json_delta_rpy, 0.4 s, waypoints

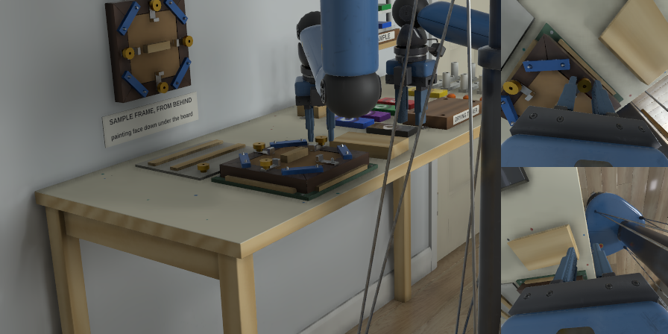R 240 -140 85, 0 0 -100, -99 -17 0, 32. L 351 19 65, 8 -9 -99, -73 -68 1, 31. Base. Camera -863 1221 500, 74 -61 -28, -65 -76 -6

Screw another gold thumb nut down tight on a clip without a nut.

{"right": {"position": {"x": 0.0, "y": 0.0, "z": 0.4}}, "left": {"position": {"x": -0.2, "y": -0.3, "z": 2.6}, "rotation": {"roll": 3.5, "pitch": 1.2, "yaw": -22.6}}, "base": {"forward": -0.1, "left": 0.0, "turn_left": 0.0}}
